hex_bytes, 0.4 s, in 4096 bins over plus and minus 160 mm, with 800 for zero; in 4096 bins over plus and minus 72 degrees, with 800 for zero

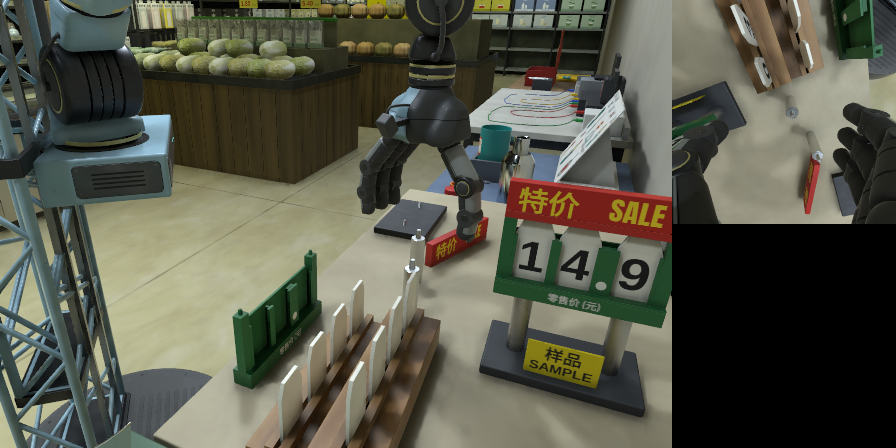R 124 266 658, 0 100 0, -69 0 73, 128, tips 0 -77 176, 30 75 178, 0 74 178, -30 75 178. Camera 466, 0 40 92, 100 0 0

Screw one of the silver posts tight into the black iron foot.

772894A8F7FB8086082B98007F28038007E77FD8007E87FD8007E57FD
